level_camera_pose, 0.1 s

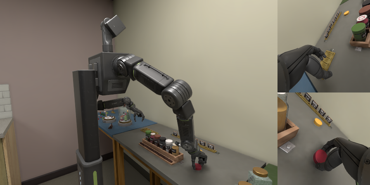R 309 507 788, 0 100 0, 83 -1 56, 39, tips 13 12 105, 20 64 105, 5 63 105, -9 34 52, -17 33 47. L -12 384 1276, 0 100 0, -100 0 -7, 45, tips 13 -10 105, 20 -68 105, 6 -68 106, -9 -34 55, -18 -33 50. Base. Camera 1341, 0 11 99, 100 3 0
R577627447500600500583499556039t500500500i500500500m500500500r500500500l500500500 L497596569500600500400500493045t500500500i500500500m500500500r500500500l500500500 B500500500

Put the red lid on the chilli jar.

R577627447500600500583499556024t501516498i499491498m500492497r500500499l500500498 Li500501500
